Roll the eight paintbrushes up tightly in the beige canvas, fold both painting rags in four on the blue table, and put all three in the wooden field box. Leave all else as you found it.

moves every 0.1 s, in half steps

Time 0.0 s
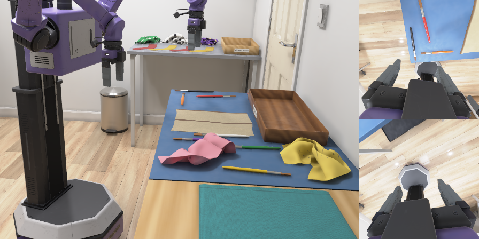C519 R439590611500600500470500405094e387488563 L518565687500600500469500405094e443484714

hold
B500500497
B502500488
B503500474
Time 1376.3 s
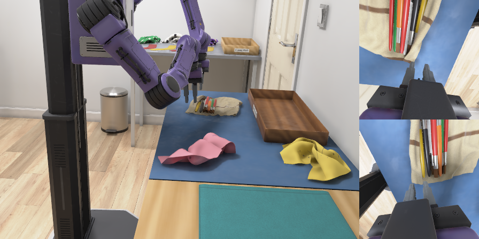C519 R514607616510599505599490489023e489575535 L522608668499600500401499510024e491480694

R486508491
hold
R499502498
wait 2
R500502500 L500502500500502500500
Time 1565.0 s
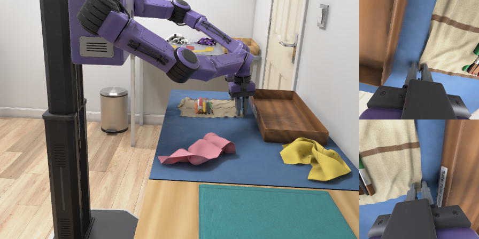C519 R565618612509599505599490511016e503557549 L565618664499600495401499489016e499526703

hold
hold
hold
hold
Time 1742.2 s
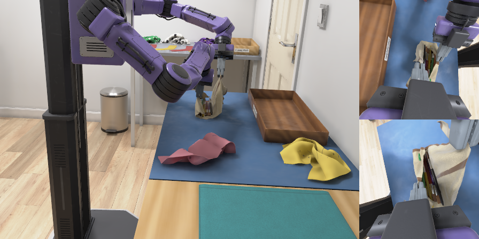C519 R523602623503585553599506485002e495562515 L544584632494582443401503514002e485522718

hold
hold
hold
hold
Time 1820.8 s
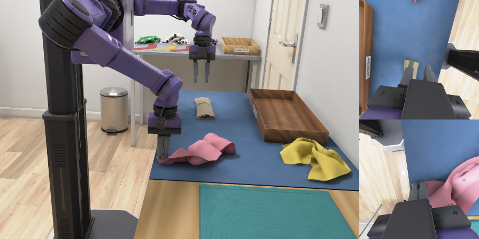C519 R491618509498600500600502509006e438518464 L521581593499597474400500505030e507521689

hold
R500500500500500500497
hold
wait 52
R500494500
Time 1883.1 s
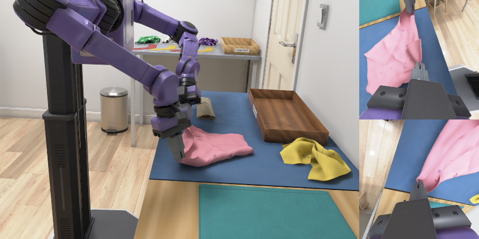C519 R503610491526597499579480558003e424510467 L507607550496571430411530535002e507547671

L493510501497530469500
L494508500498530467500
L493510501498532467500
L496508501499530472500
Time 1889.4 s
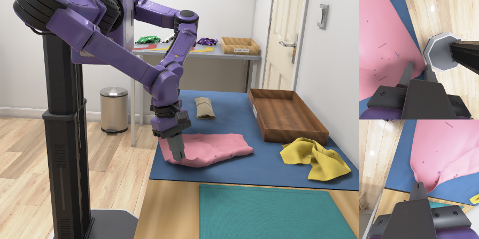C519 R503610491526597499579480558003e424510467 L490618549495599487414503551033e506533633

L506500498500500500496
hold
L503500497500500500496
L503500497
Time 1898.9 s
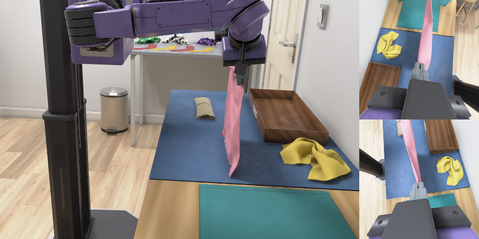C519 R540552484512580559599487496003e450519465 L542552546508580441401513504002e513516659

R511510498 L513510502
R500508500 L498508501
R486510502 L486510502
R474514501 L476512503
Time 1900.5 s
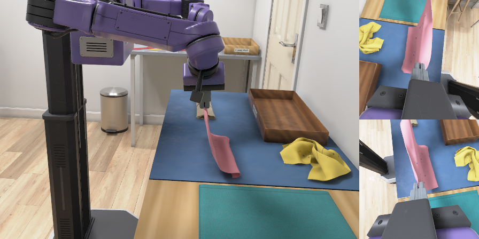C519 R516569485510581558600491495003e430511465 L519569547505580441400509504002e513520664

R452532502e475476508 L453530504501500504500
R452532502500500506500e473484508 L451532505500500506500
R452532502500500506500 L452534502501500507500
R452532502500500506500 L453534504
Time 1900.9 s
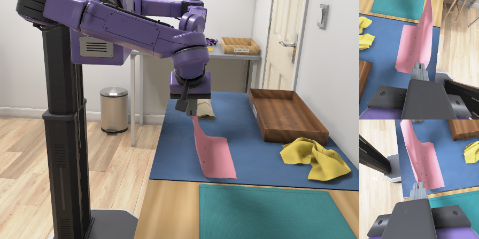C519 R508575486507581558600495495003e425508467 L511574548502581441400506504002e513522664

R453532504500500506500 L453532504501500507500
R453532501500500506500 L453534504
R453532504500500506500 L453532504500500506500
R454532503500500506500 L454532503501500504500e499520496
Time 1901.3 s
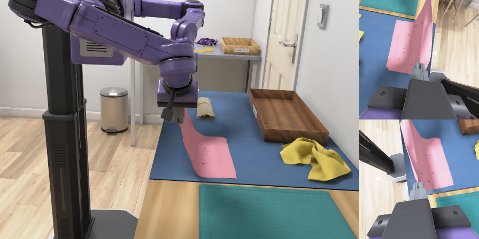C519 R500580486505581558600498495003e421506468 L503580548500581441400503504002e513524663

R460528503501498504500 L460528503501500504500
R467524502501500504500 L467524502501500504500
R477516501 L476516503
R484510500500500503500 L486512502500500503500
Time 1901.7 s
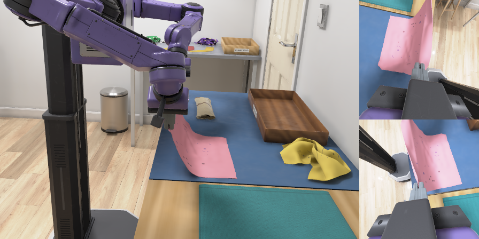C519 R495584486503581559600500495003e418505469 L498584548498581441400500504002e513527663

L491506502
hold
hold
R500500500
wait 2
R500504500 L503504500
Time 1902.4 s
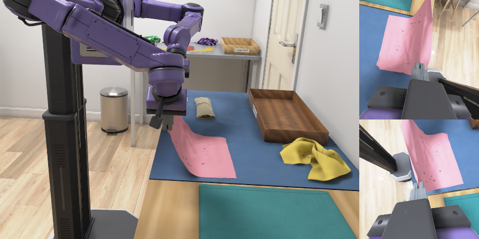C519 R494584486502581559600500496003e418505469 L497584548497581441400500504002e513527663

R503508500498500501500 L504508502501500502500
R507518502498500504500 L507518502503500503500
R511526501497500505500 L511524501504500505500
R517532501495500507500 L517532501505500506500
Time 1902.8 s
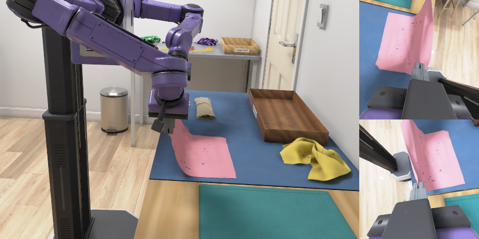C519 R495587487501581558600502496003e420506468 L498587549496581442400499504002e512528662

R524534500495500507500 L523534502505500506500
R530532501494500508500 L531532502505500509500e496524495
R537526500495500510500 L537526500505500509500
R543520497495500510500 L544520499505500509500
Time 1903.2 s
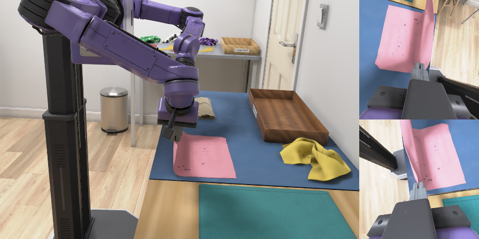C519 R501593487496583556600507496003e427510466 L503593549492583445400493505002e512532662

R548516498495500510500 L547516499505500509500
R551514498495500510500 L551514498504500510500
R553514497495500510500 L552514499504500510500
R551516498497500508500 L551516498505500509500e495522486
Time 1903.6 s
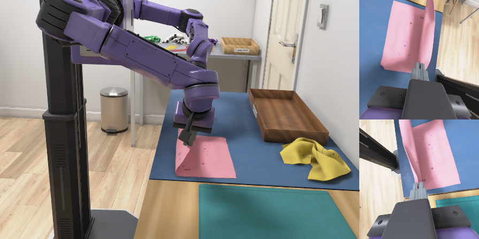C519 R509595486491584554599513496003e436515464 L512595548487584447401487505002e512533660

R548518498497500508500 L548518498504500507500e495520486
R546522497495500507500 L547522499504500507500e494524484
R543526497495500507500 L544526499504500507500
R543530497497500505500 L541530499504500507500
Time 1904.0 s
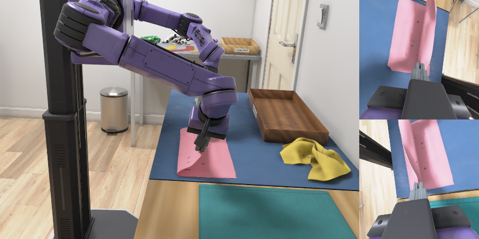C519 R517599486488584552598517495003e445520464 L520599548483584449402483505002e511537657

R543532497497500505500 L541532499504500505500
R540534497497498505500 L541534499504500505500
R538536498495498507500 L540534500504500505500
R536536498 L537536500505500503500
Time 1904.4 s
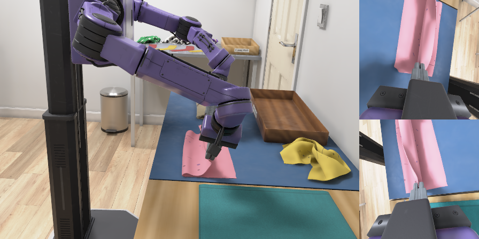C519 R523604485485584551598520496003e454526465 L526604548480585450402480504002e510540652

R536536498494500502500 L534536500
R533538498 L534536500504500499500
R530538498494500500500 L531538499
R526534499 L527534500504500499500
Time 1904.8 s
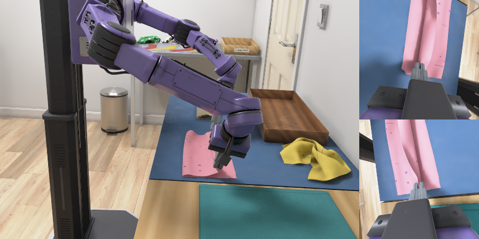C519 R529611485483585549598521496003e462530468 L532611547480586452402479504002e508543647

R521528500 L521530500
R514520498497500500500e515520508 L514520501
R509514498 L508514501
L506506500
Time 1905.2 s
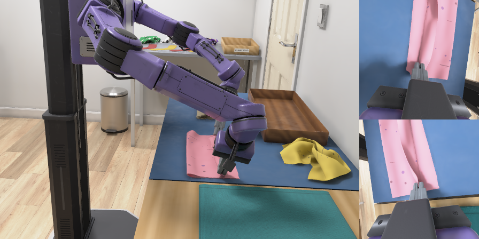C519 R532615485483586548598521496003e465533469 L535615547480586453402479504002e507545644

R503502500
hold
hold
hold
R503498500500500500510 L501498502500502500510
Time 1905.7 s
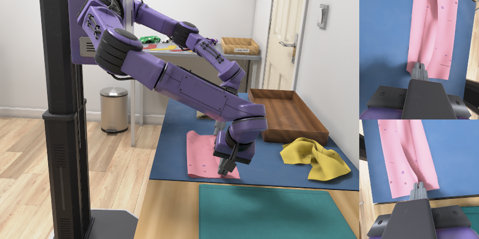C519 R532615485484586548598521495006e465534470 L535615547480586453402479504002e506545643

R506498500500500500519 L504496502500502500520
R508496501 L507496499
R508496501500500500504 L507494499500500500504
R506488500497498500500 L504486502502500499500e500498506
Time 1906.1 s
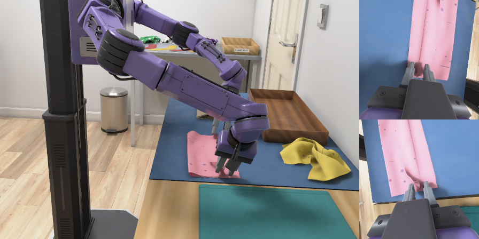C519 R534615485483586548598521495026e466534470 L536615547480586454402479505026e506545643

R503478500496498498506 L501476504500500497506
R500466500493498498500 L499468511500500494500
R500458500493500498507 L500464518501500492506
R500456500490498498500 L498462523499500490500
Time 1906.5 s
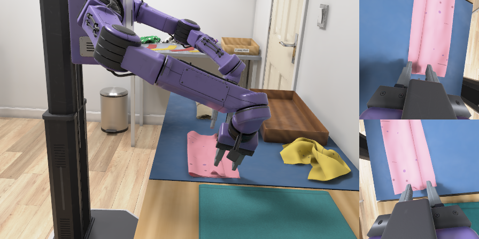C519 R534609485484588545598520496039e465532469 L536609549483587454402483504038e508543646

R503456500490498498507 L500464527499500490507
R503462500490498498500 L498470525499500490500
R503472500490498498500 L499476520498500491500
R500484500493498498500 L498486513
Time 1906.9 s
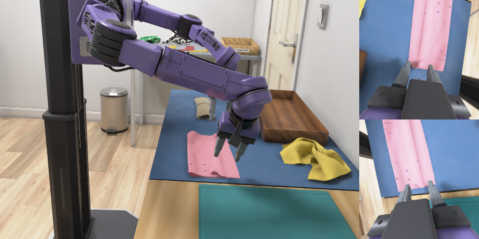C519 R534603485485591539598518496046e463529468 L536604553488588453401489504045e510538654

L500494506500500497500
hold
hold
hold
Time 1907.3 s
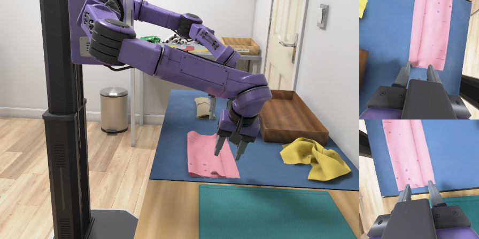C519 R534603485485591538598518496046e462528468 L536604553489588454401490504045e511538655

hold
R500500503496500498496 L496500498502500499496
R497502505490500495500 L493502492505500496500
R489506512484500490496 L484506482508500491496
R480512520480498489500 L474510473511500488500e498492467
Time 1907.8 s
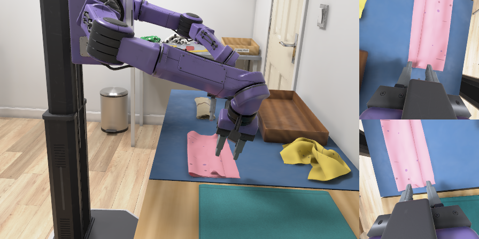C519 R534603486487593534599515495038e460528467 L535605552490589455400491504037e511537653

R472518529475498487496 L466512464511500488496
R466524535473498487500 L462516462511500491500
R463528540473498487496 L463518461509500492496
R462530541473498487500 L463520461508500491500
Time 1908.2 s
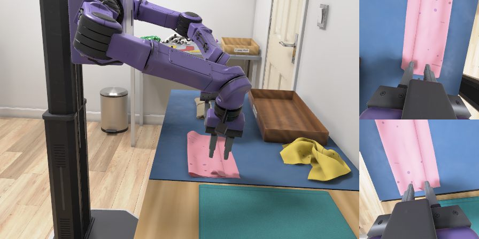C519 R529607491494598519600507494030e454525465 L529607546496592461400497504029e510536646

R466532537473498487496 L466522461509500489496
R472530532474498485500 L466524464511500488500
R480526523480498489496 L474522473509500489496
R491518514484498490500 L484520482508500491500
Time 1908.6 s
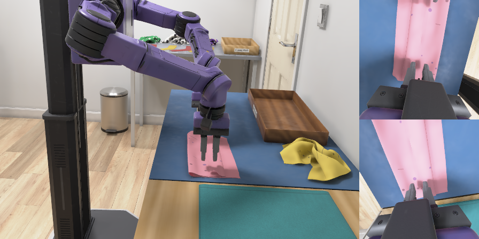C519 R524612496501600506600499495022e451524465 L524611540501594466400502504021e508535637

R495516507490500495496 L493518492506500495496
R500516503 L497516497e492516491
R500520500499500498496 L500518500500500500496e495518497
R500520500500500500500 L500520500
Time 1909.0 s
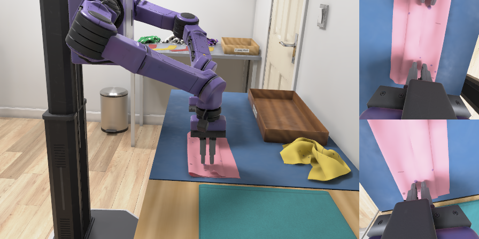C519 R523615497505600500600495495014e451525465 L523614539504595469400505504013e506536634

R500520500 L500522500
R498518501 L498520501
hold
R500506500
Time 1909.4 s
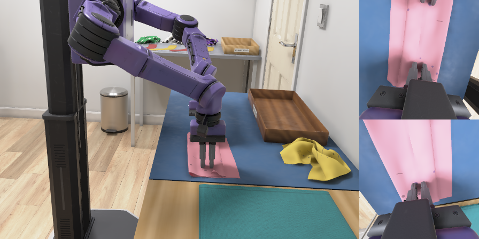C519 R523618497505600500600495496014e453526465 L523617539503595468400505504013e506538634

R500502500500500500497 L500502500500500500497
L500502500500500500496
hold
L500502500500500500503
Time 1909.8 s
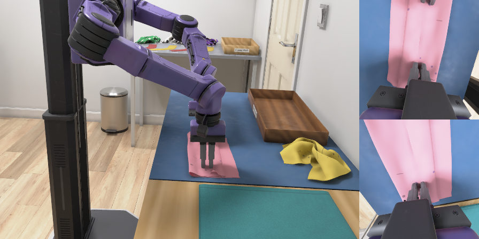C519 R523618497505600500600495496011e453526465 L523617539504595468400505504009e506538634

hold
hold
R503502500500500503509 L504502499501500502508
R507502499500500503517 L508502501501500504516
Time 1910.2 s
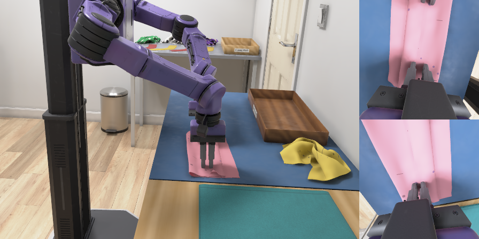C519 R523618497504600500600496496019e453526465 L523617539503595469400505504020e506538634

R510502499500500503500 L510502499
R511502498500500503508 L513502499500502503508
R513502499500500503500 L513502499500500503500
R513502499500500503508 L513502499500500503507
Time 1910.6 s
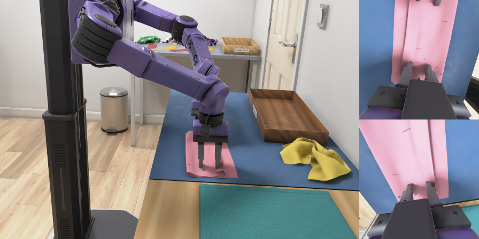C519 R525618497502600500600498496036e455527466 L524617539501595469400503505036e505539633

R514502498 L514502498
R513502499501500502508 L513502497501500502508
R513502499 L514502498
R513502499500500503507 L513502499500500500508
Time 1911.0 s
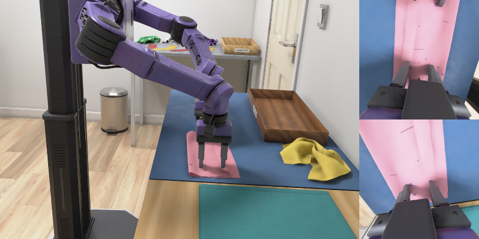C519 R527618497502600500600499496052e456528466 L526617538500595469400501504051e505539632

R513502499 L513502499
R513504499498500501509 L513502499498500501508
R513504499 L513502499
R513504499500500500507 L513502499501500502508
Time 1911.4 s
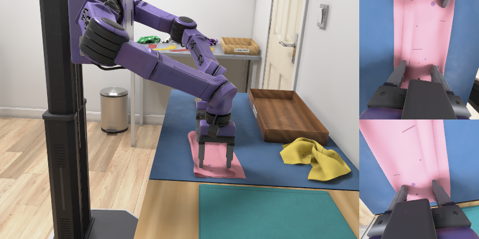C519 R529618497501600500600499496067e458528467 L528617538500595469400501504066e504539632

R511504498501500502500 L513502499
R511504498501500502509 L513502499500500500508
R514504498 L513502499
R513504499500500503508e508512503 L513502499498500501508
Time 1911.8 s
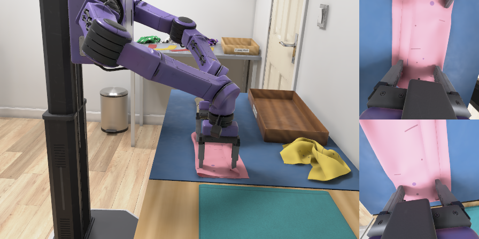C519 R531618497501600500600499496082e460529467 L530617538500595469400501504082e504540631

R513504499 L514502498
R511504498 L511502498
R509504498 L510502499501500502500
hold
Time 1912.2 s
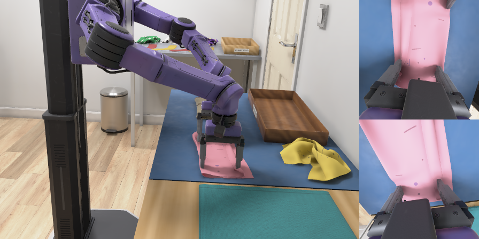C519 R532618497500600500600500496090e461530468 L532617538499595469400501504090e503540630

hold
hold
R502498496500500500497 L504498505497500500497
R503492492 L505490509492500499500
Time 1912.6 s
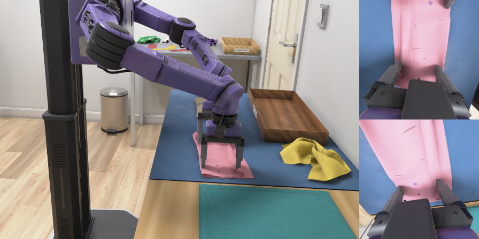C519 R533618497500600500600500496087e461530468 L532617538499595469400500505088e503540630

R502486487500500500497 L508486512489500499496
R505484488 L505482512489500499496
R509486492500500497496 L509486508493500498496
R516494497 L515492502496500498496e501506510
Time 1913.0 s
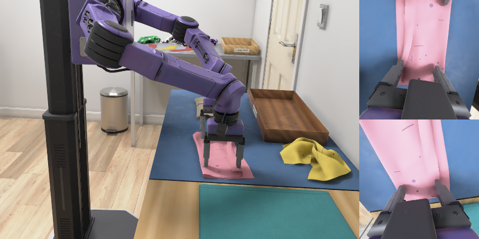C519 R534616495501600500600499496080e460530467 L533615540500593463400502504080e506539636

R524498497500500497496 L523498499499500498496
R528500499 L528500499499500498496
R529500496500500497496 L528500499500500497496
R524500500 L524500500500500497496
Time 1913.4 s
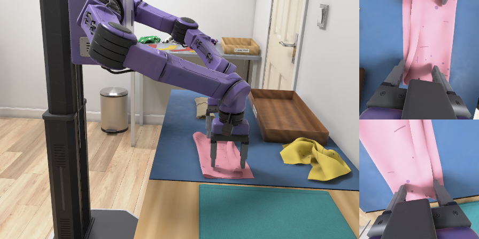C519 R537616494502600500600498496072e463531468 L537615540501593463400503504072e505540635

R516500500500502497496 L516500500500500497496
R508500501499502498500 L507500499499500498496
R503500500499500498496 L502500499499500498496
L500500500500500500496
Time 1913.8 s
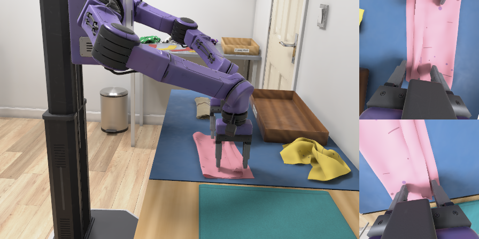C519 R540616494503600500600497495064e464531469 L540615540502593462400504505064e505540634

R498500501500500500496 L501500502500500500496
L500498500500500500496
R500500500500500500496 L500498500500500500496
L498500501500500500496
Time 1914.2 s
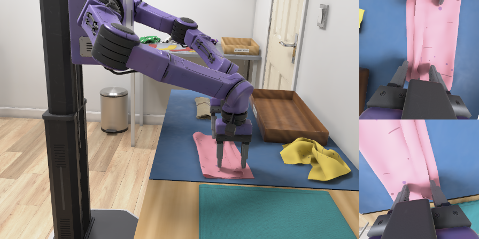C519 R540616494503600500600497495056e464531469 L540614540502593462400504505056e505540634

R500498500500500500496 L498500501500500500496
L498500501500500500496
R500500500500500500496 L500500500500500500496
R500500500 L500500500500500500496
